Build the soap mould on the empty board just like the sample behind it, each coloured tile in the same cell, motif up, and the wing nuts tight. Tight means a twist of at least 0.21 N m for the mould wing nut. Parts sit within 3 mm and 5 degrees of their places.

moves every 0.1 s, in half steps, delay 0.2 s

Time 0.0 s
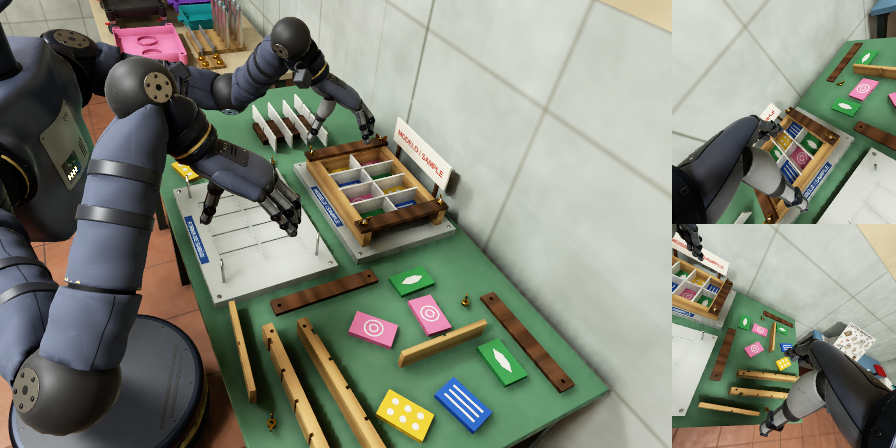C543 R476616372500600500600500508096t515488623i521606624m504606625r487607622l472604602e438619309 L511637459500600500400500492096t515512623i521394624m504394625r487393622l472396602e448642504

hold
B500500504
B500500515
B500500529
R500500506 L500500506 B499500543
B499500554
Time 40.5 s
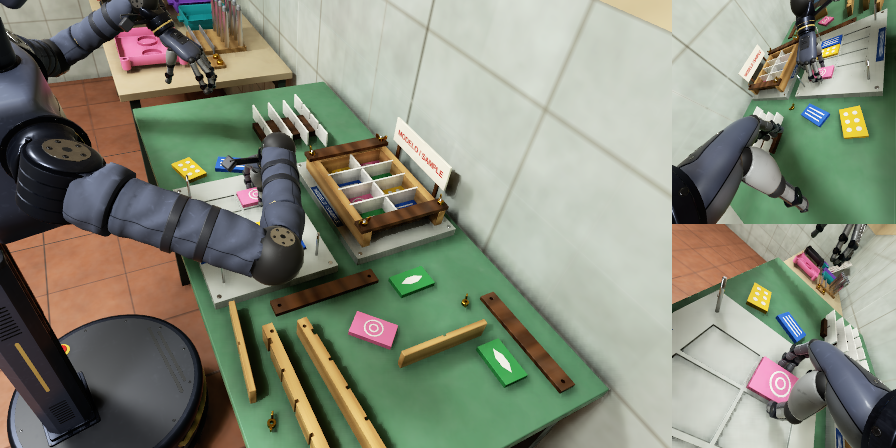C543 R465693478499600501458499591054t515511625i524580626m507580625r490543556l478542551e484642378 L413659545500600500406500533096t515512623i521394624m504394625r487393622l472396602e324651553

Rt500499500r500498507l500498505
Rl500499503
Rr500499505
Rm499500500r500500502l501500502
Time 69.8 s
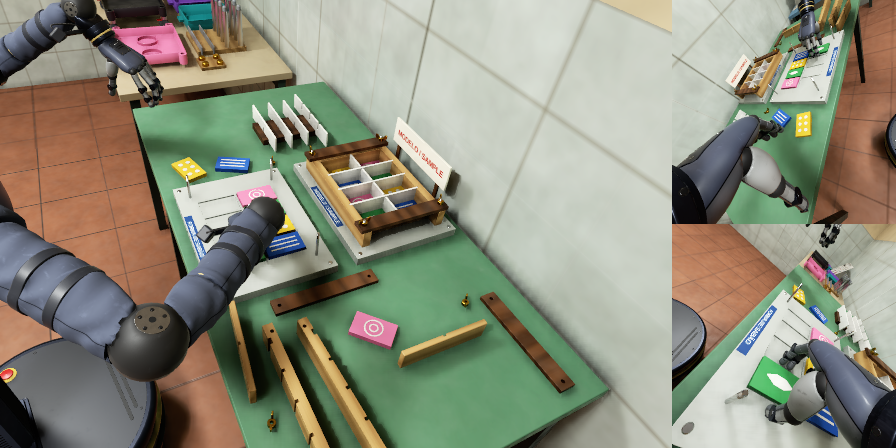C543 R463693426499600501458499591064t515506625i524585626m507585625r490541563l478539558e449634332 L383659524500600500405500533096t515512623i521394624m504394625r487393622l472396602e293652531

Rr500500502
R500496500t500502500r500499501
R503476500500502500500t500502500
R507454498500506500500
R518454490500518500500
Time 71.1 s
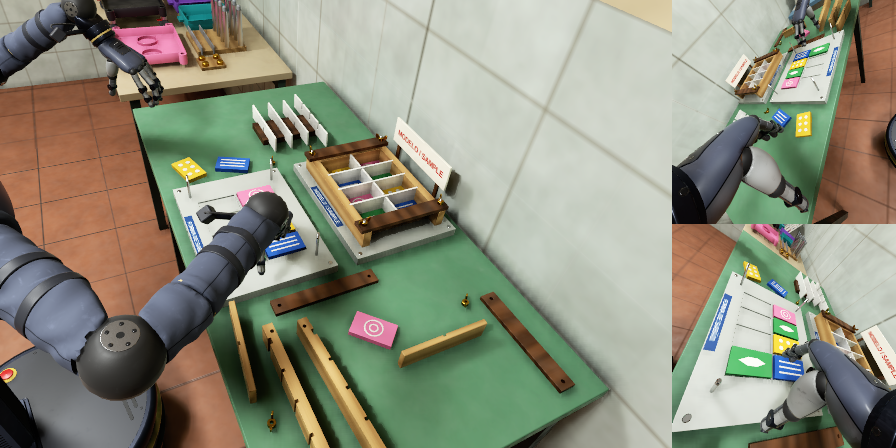C543 R476681418500600501502499600096t515491624i524603625m507603625r490540566l478539559e445628323 L383659524500600500405500533096t515512623i521394624m504394625r487393622l472396602e293652531

R536494479500536500500
R536494479499536499500
R536496479499536499500
R536500479500536500500
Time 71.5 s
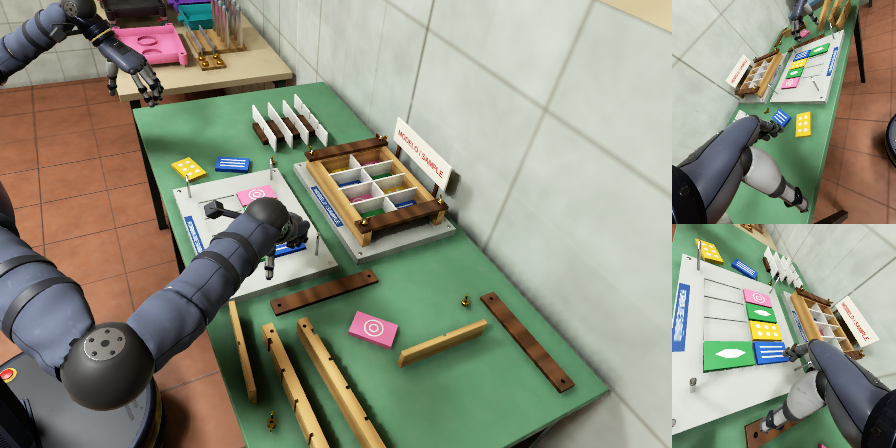C543 R484679413500600502529498596096t515491624i524604625m507603625r490540566l478539559e443626319 L383659524500600500405500533096t515512623i521394624m504394625r487393622l472396602e293652531

R538502478500536500500e497492494
R538502478500536500500e498488496
R536502479499536499500e500496500
R533504479499536499500
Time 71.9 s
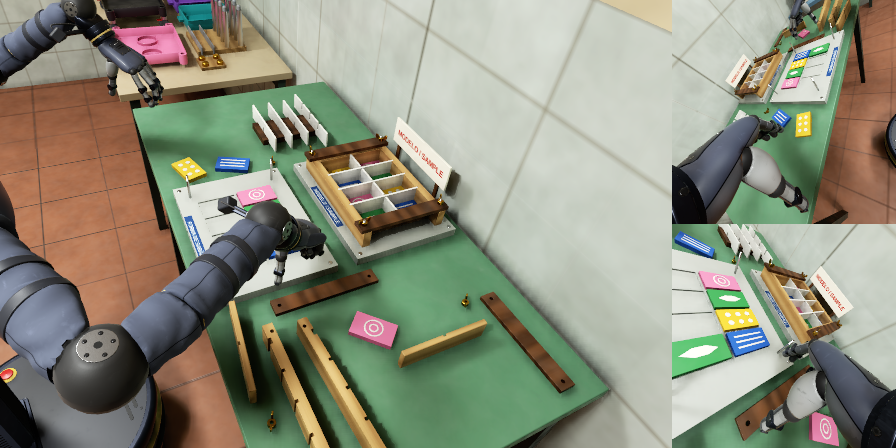C543 R493679409500600501554499584096t515491624i524604625m507603625r490540566l478539559e442625317 L383659524500600500405500533096t515512623i521394624m504394625r487393622l472396602e293652531

R536504479500536500500
R538506478500536500500
R536508479500536500500
R536510479500534500500
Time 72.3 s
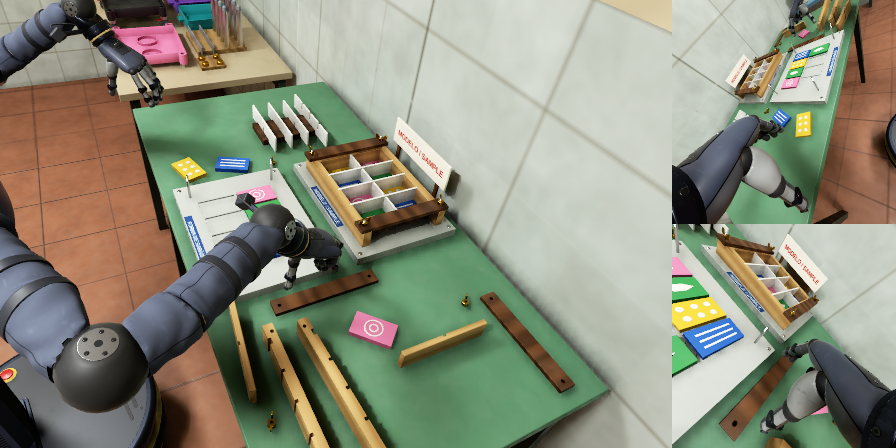C543 R501680404501600501575499566096t515491624i524604625m507603625r490540566l478539559e442625318 L383659524500600500405500533096t515512623i521394624m504394625r487393622l472396602e293651531

R536510479499536499500
R535510481499536499500
R536510479500536500500
R538510478500536500500
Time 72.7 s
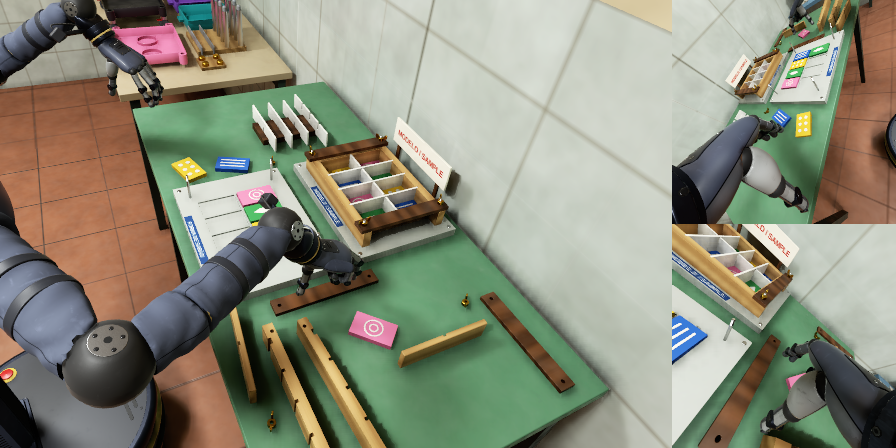C543 R509682399501600501591499542096t515491624i524604625m507603625r490540566l478539559e443626319 L383659524500600500405500533096t515512623i521394624m504394625r487393622l472396602e293651531

R536510479500534500500
R536510479499534501500
R536510479497536500500
R536510479499536499500e513500524
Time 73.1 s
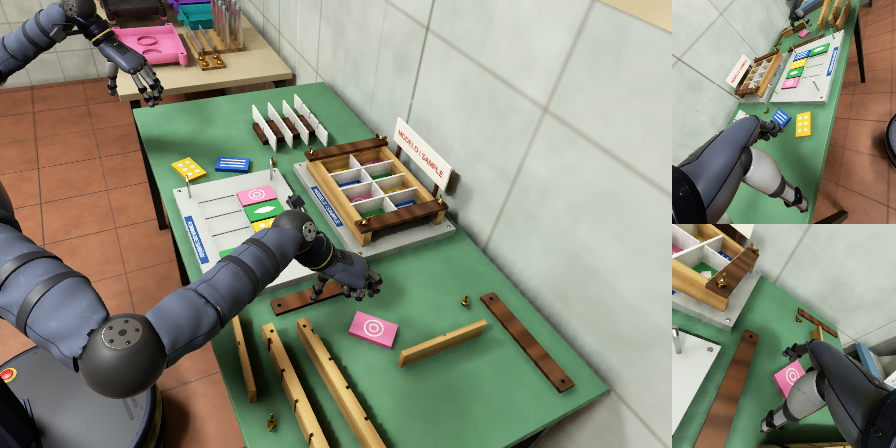C543 R517684394500600501599499516096t515491624i524604625m507603625r490540566l478539559e446627323 L383659524500600500405500533096t515512623i521394624m504394625r487393622l472396602e293651531

R536512479500536500500
R536512479500536500500
R533514479499534499500
R531512482499530499500
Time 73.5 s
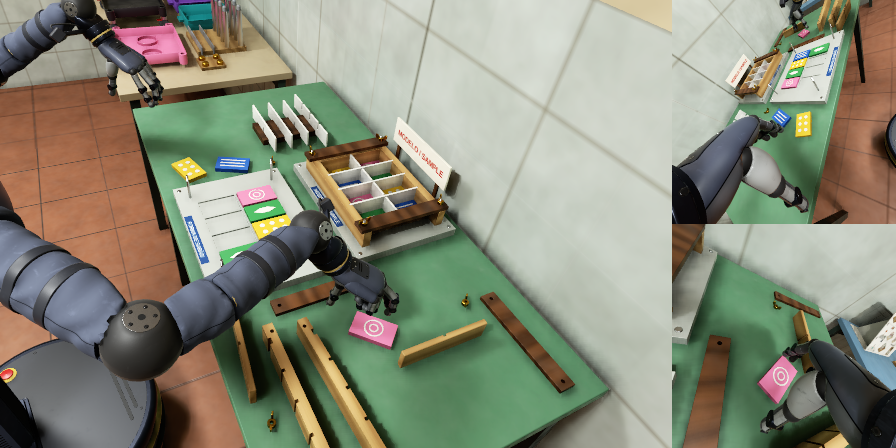C543 R524687390500600500600500492096t515491624i524604625m507603625r490540566l478539559e449628329 L383659524500600500405500533096t515512623i521394624m504394625r487393622l472396602e294652531

R525512485500524500500
R518510490500518500500
R511508494500512500500
hold
